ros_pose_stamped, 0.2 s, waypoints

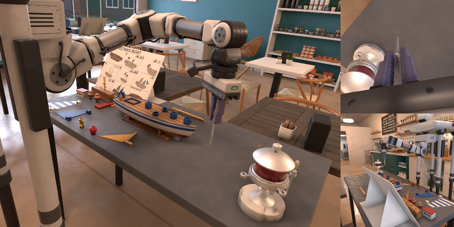R 501 -378 226, 0 1 -100, 51 86 1, 12. Base. Camera -87 -639 502, 75 53 -40, 60 -79 8
pose: {position: {x: 0.5007, y: -0.3782, z: 0.2257}, orientation: {x: -0.262, y: -0.965, z: -0.004, w: 0.000}}
gripper: {position: 0.0120}
base: {forward: 0.0000, left: 0.0000, turn_left: 0.000}

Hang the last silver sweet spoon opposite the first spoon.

pose: {position: {x: 0.4886, y: -0.4305, z: 0.2237}, orientation: {x: -0.320, y: -0.947, z: -0.001, w: -0.003}}
gripper: {position: 0.0000}
base: {forward: 0.0003, left: -0.0002, turn_left: 0.001}
